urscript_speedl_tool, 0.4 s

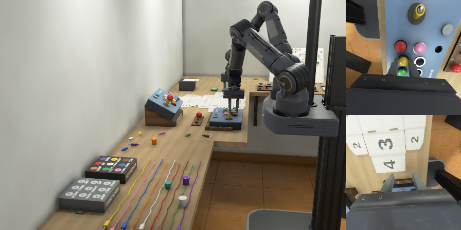R 332 523 2266, 0 100 0, 98 0 -20, 50. L 324 577 2068, 0 100 0, -98 0 20, 26. Base. Camera 640, 0 28 96, 100 2 0

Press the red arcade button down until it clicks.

speedl(in_tool([0.000, 0.000, 0.000, 0.00, 0.00, 0.00]), a=5) # right
rq_move(139) # right
speedl(in_tool([0.000, 0.000, 0.000, 0.00, 0.00, 0.00]), a=5) # left
rq_move(168) # left
set_base([0.000, 0.000, 0.000])
